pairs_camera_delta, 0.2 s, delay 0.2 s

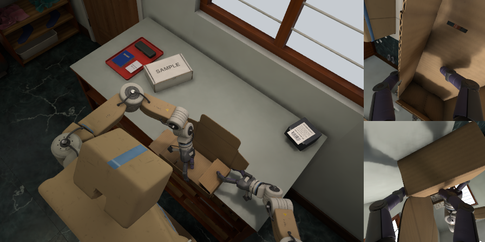R 191 219 1214, -67 -30 67, -74 23 -63, 66, tips 0 -44 146, 0 38 147. L 36 236 1253, 13 86 50, 29 -52 81, 68, tips 0 42 146, 0 -43 147. Base. Camera 1227, 2 -52 -85

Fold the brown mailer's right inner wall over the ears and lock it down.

R: position x=+2 y=+10 z=+10 rotation rx=-14.4 ry=+19.6 rz=+5.1 grip=-20 thumb thumb_x=+0 thumb_y=+6 thumb_z=+0 index index_x=+0 index_y=-3 index_z=+0 | L: position x=-3 y=+5 z=+7 rotation rx=-1.4 ry=-0.7 rz=+0.4 grip=+13 thumb thumb_x=+0 thumb_y=+16 thumb_z=+0 index index_x=+0 index_y=+2 index_z=+0 | base forward=+0 left=+0 turn_left=+0.0
